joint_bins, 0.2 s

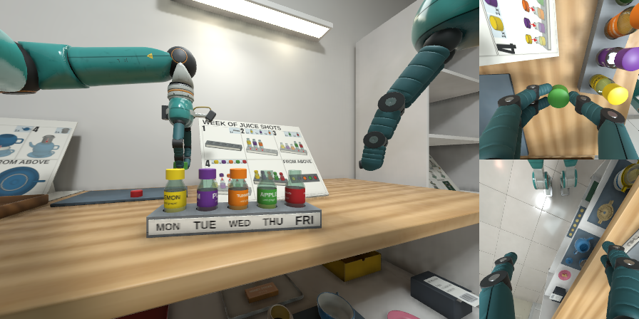R joints 126 42 -67 111 108 -96 10, 371 14 130, 0 0 -100, 0 100 0, 126, tips 0 -75 146, 12 74 147, -12 74 147. L joints -39 96 81 120 -72 100 -91, 326 438 118, 0 1 -100, -52 -85 -1, 24, tips 0 22 145, 12 -19 147, -12 -20 146. Torso joints 388. Base. Head 46 0. Camera 159 64 125, 70 72 0, 72 -70 0

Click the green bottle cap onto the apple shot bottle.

128 128 128 128 128 128 128 255 128 128 128 128 128 128 128 128 128 134 155 127 129 138 122 150 19 128 128 128 128 128 128 128 128 128 128 128 128 128 128 128
